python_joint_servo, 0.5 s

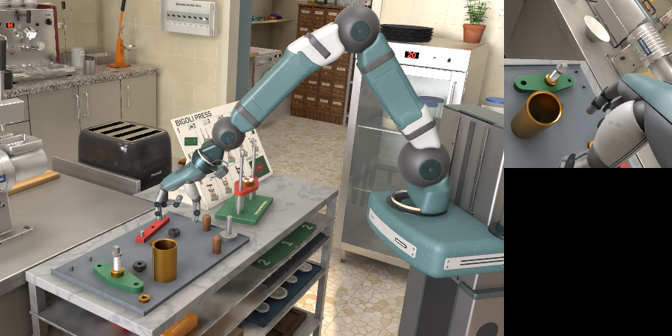R joints 16 27 112 4 -1, 603 -144 143, -1 -1 -100, 97 -26 0, 45, tips 15 6 124, 15 88 126, 6 43 74. Torso joints 708. Base. Camera 754 992 670, -26 -91 -33, -96 26 6
arm.servo_j([0.285, 0.477, 1.953, 0.069, -0.026])
arm.gripper.move(0.045)
arm.move_thumb(0.015, 0.006, 0.124)
arm.move_index(0.015, 0.088, 0.126)
arm.move_middle(0.006, 0.043, 0.074)
torso.move(0.708)
base.move(0.000, 0.000, 0.000)

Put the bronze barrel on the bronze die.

arm.servo_j([0.197, 0.566, 1.872, 0.060, 0.001])
arm.move_index(0.015, 0.088, 0.125)
